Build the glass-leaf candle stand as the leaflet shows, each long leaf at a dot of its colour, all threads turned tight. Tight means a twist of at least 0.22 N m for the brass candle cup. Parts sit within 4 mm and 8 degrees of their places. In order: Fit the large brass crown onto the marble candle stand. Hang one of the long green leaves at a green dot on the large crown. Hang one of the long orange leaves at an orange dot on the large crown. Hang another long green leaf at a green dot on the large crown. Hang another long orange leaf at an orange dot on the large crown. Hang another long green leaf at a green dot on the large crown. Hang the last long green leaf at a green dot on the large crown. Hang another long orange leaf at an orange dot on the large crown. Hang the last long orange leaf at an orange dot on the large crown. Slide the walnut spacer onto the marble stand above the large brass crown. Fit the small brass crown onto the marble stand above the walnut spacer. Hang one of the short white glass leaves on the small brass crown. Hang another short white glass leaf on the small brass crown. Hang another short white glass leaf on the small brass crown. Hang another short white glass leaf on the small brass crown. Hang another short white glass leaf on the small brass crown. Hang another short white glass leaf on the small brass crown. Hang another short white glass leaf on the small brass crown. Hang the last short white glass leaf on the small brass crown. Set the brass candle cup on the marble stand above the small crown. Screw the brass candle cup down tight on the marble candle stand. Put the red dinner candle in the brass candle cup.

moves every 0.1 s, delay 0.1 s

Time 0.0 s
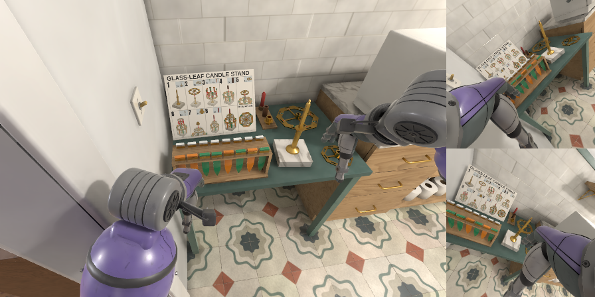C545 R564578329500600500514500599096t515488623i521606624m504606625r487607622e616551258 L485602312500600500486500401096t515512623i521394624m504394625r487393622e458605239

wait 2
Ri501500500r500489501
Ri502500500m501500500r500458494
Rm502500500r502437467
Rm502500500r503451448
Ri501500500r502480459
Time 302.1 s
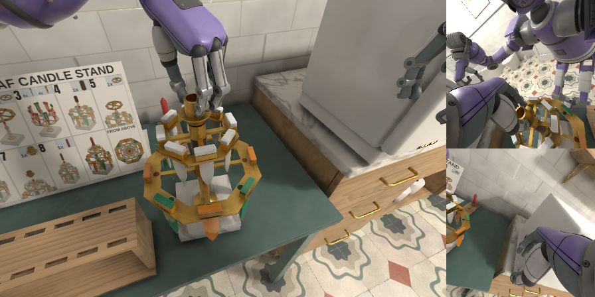C545 R569531310500600500489500599041t515519624i523575625m507575626r490540566e615537258 L491534315501600499430501571024t515474624i524435625m506434625r490458558e420515301

L500500500501515501500t500498500i500501500m500501500r500500499
Lt500501500i500499500m500499500r500499498
Li500498500m500498500r500499499
L499500500500498500500t500502500i500497500m500498500
L500500500500490500500t500502500i500497500m500497500
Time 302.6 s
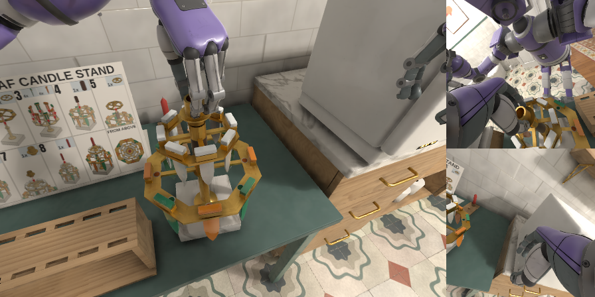C545 R569531310500600500489500599041t515519624i523575625m507575626r490540566e615537258 L491534315500600500439500580028t515475624i524433625m506432625r490457557e423515302

L500500500500480500500t500506500i500493500m500494500r500501501
L500500500500467500500t500505500m500494500r500502504
L500500500500457500500r500502506e466495480
L499500500500452500500r500501505
L499500500500452499500r500501504
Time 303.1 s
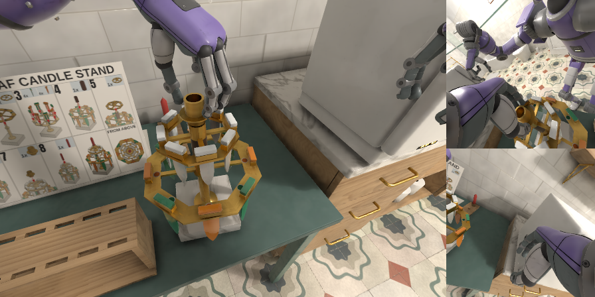C545 R569531310500600500489500599041t515519624i523575625m507575626r490540566e615537258 L491535315499600499404499528040t515481624i524426625m506426625r490459563e409513294

L500500500501452499500
L500499500501453500500r500500502e482485481
L501499499500453500500r500500501
L501499499500453499500
L500500500500452499500
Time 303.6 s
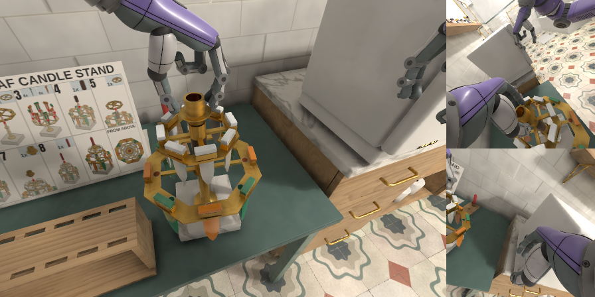C545 R569531310500600500489500599041t515519624i523575625m507575626r490540566e615537258 L491534315500600499424499435040t515481624i524426625m506426625r490460566e401506286

L500500500500453500500e514475503
L501500500500452500500
L501499500501453500500
L501500500500452500500
L500500500500454501500e540474512
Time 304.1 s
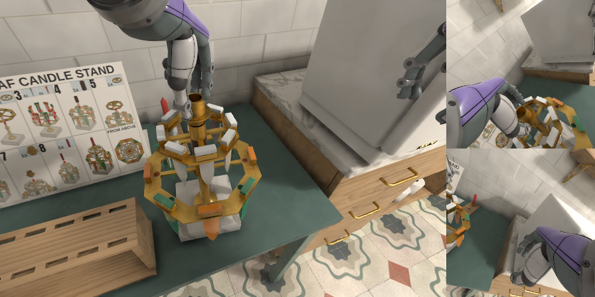C545 R569531310500600500489500599041t515519624i523575625m507575626r490540566e615537258 L492534315501600499495499400040t515481624i524426625m506426625r490460566e414493291

L500500500500462501500
L500500500500472501500
L500500500500486501500
hold
hold
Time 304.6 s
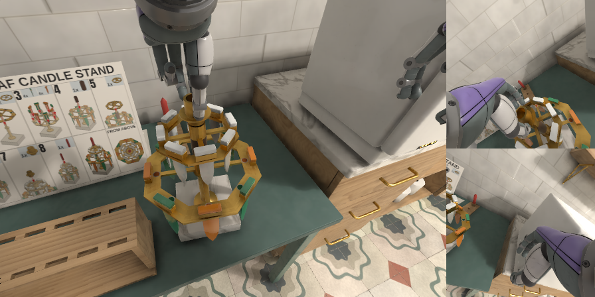C545 R569531310500600500489500599041t515519624i523575625m507575626r490540566e615537258 L491534315500600500537500407040t515481624i524426625m506426625r490460566e425487293

L500501499499497500500
L500501499499494500500
L501501500500493500500
L501501500500494500500t500497500i499503500m500503500
L500500499t500495500i499505500m500505500
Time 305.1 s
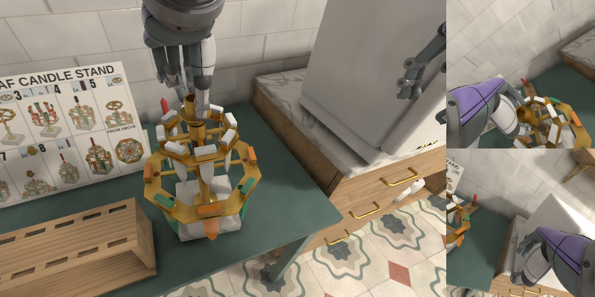C545 R569531310500600500489500599041t515519624i523575625m507575626r490540566e615537258 L492535315500600499545499411039t515480624i524427625m506426625r490460566e428486294

Li500505500m500505500
Lt500496500i500505500m500505500
Lt500497500i500504500m500505500
Lt500497500m500503500
Lt500499500
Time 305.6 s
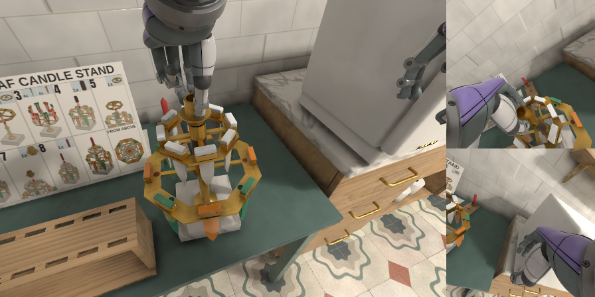C545 R569531310500600500489500599041t515519624i523575625m507575626r490540566e615537258 L492535315500600499546499411026t515474624i524433626m506434626r490460566e428486294

Lt501493498i500504498m500503498r500500499
L500500500500502500500t501485496i499508498m500507497r500500497
L500500500500510500500t502481494i499510497m500509496e491500496
L500500500500521500500r500500497
L500500500500533500500t501481494i498511497m499509497r500500497
L500500500500543499500t501482495i498511497
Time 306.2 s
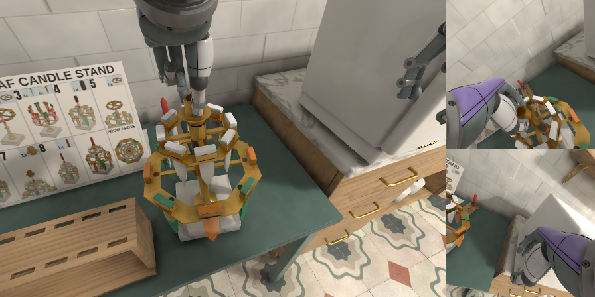C545 R569531310500600500489500599041t515519624i523575625m507575626r490540566e615537258 L491535315500600499524499403022t516472623i524434625m506435625r490460562e420489292

L500500500500546499500r500500497e460526488
L500500500500547500500
L500500499500548500500t501483495i499510497r500499497
L500500499499548500500t501484495m501508497e476524490
L500500499499548500500t501486496i499509498m501507498r500499498
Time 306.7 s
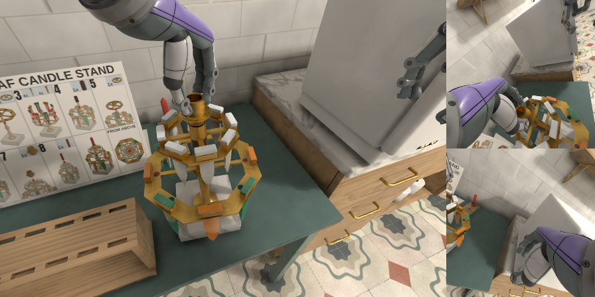C545 R569531310500600500489500599041t515519624i523575625m507575626r490540566e615537258 L492535315499600499434499425022t515472624i524434625m506435625r490459557e403503286

L500500499500547499500t501487497i499508498r500499499
L500500499500548499500t501488497r500499499
L500501499500549500500t502489497i499507498m500506498r500499499e509514512
L500501499499547500500t502491498i499506499m500505498
L500500499499548500500t502492498
